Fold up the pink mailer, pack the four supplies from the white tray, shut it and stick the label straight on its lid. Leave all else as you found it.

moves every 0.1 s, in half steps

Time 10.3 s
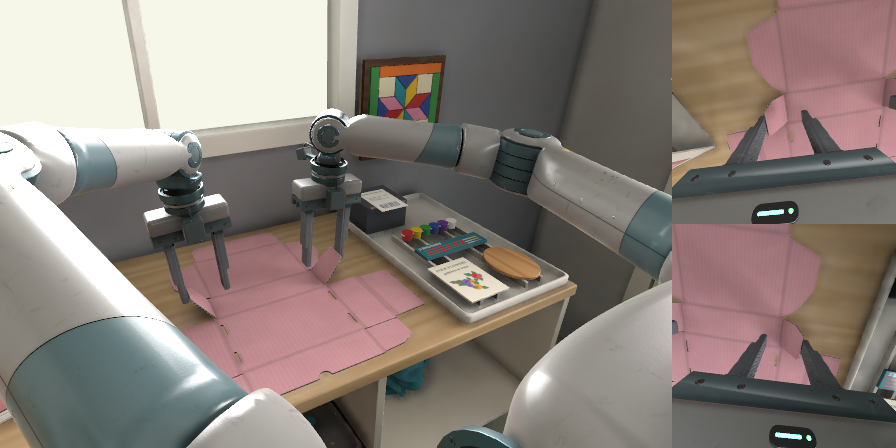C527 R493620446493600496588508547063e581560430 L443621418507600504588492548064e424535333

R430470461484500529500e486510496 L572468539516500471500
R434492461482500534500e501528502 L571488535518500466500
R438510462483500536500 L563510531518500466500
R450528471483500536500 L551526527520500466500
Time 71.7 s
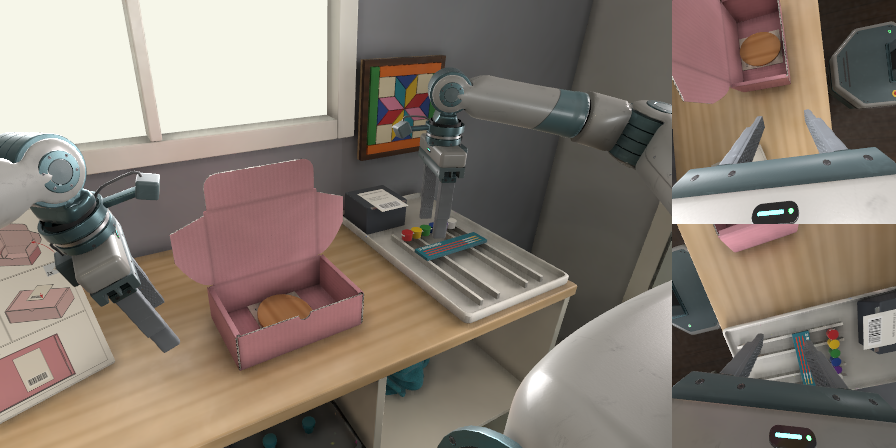C527 R552603452500600500485500599076e632549431 L441602372522594526550512414075e400543273

R590500596500446500490e545510491
R588510597502446499500e543508490
R584522592502450499500e533514493
R561542568502462499500
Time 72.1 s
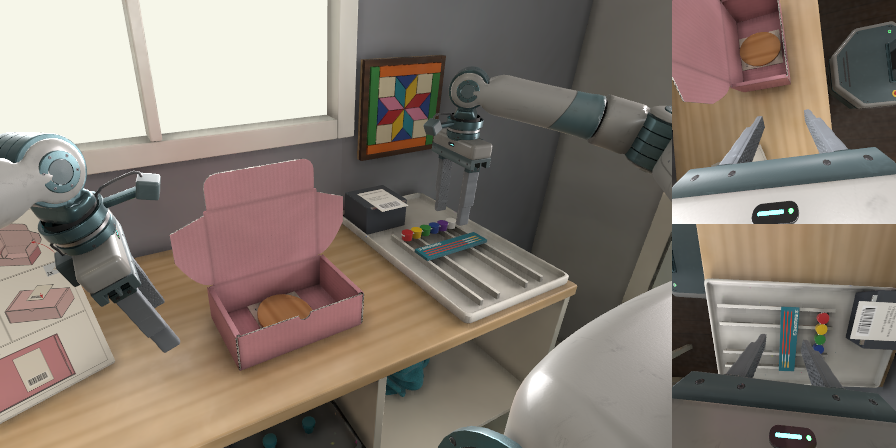C527 R565605467500600499458501591066e640551429 L441602372522594526550512414075e400543273

R539554540
R518546517
hold
hold
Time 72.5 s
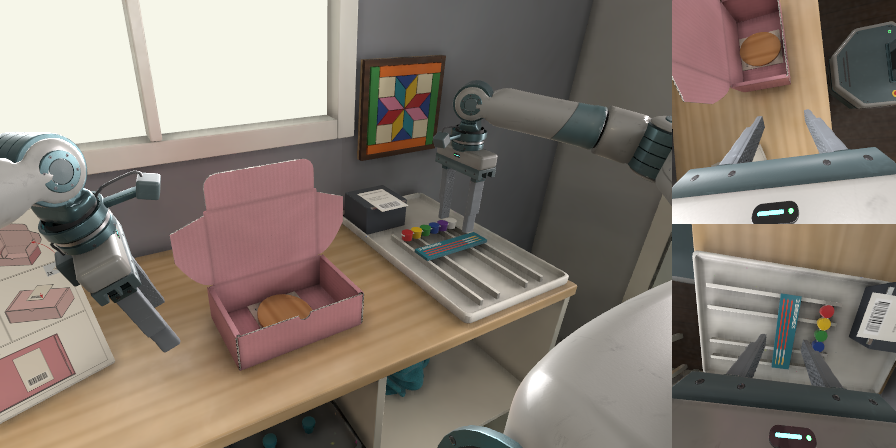C527 R568612470500600499452500588066e642555429 L441602372522594526550512414075e400543273

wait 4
R499498498
hold
hold
R499526503
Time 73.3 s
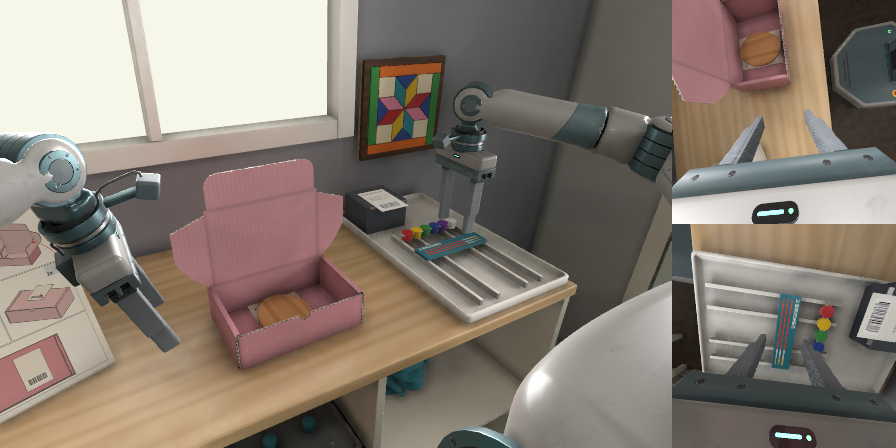C527 R568612470500600500452500588066e642555429 L441602372522594526550512414075e400543273

R499554504500498500500
R501574504
R503574501
R502558499
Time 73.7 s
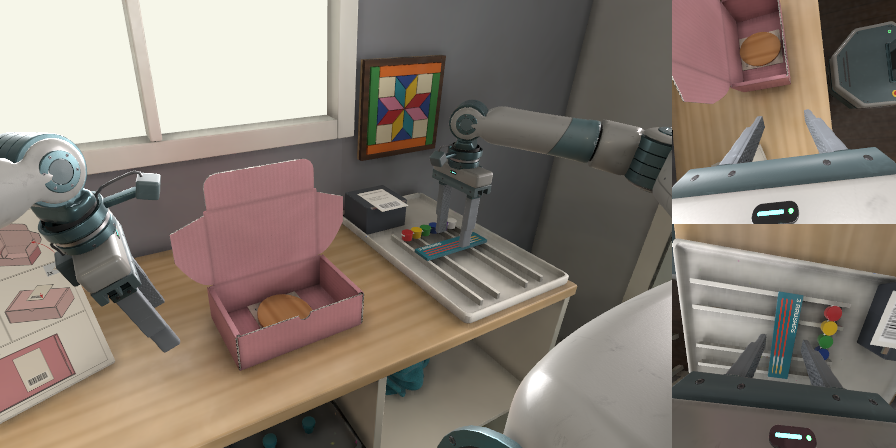C527 R568622471500600500452500588066e642559429 L441602372522594526550512414075e400543273

R501540497
R499522498
hold
hold
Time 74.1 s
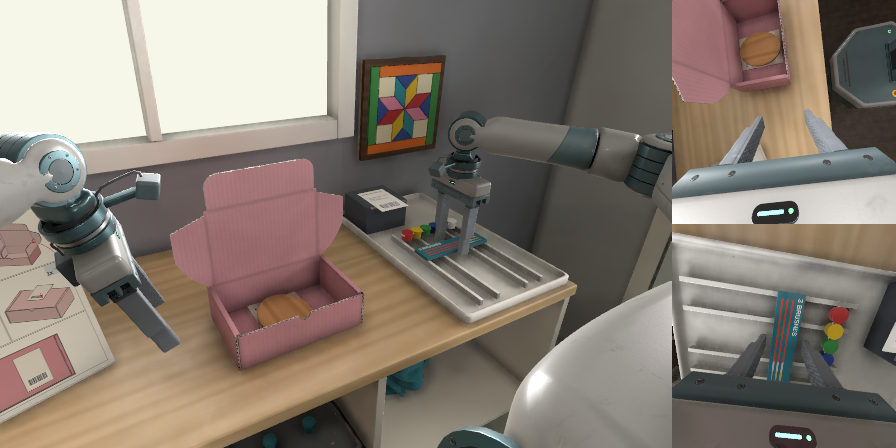C527 R568627471500600500452500588066e642562429 L441602372522594526550512414075e400543273

R502500499
R502498499500500500473
hold
hold
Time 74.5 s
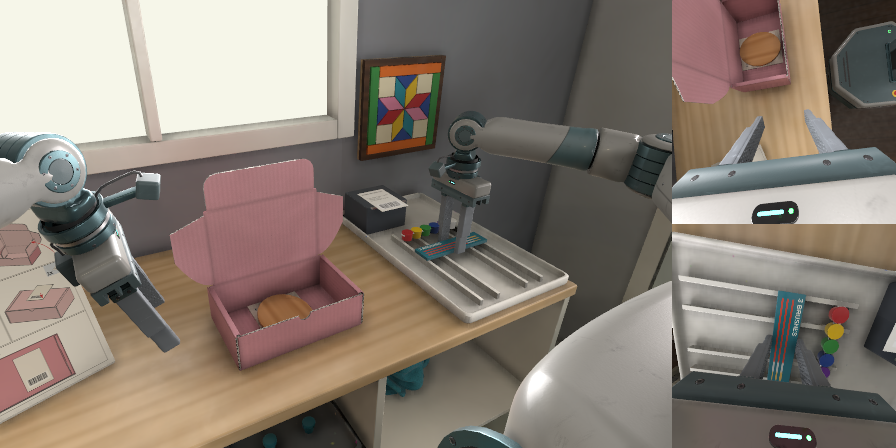C527 R568627471500600499452500588044e642562429 L441602372522594526550512414075e400543273

hold
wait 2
R501478497e494488502
R501454497e497472499
R498416494
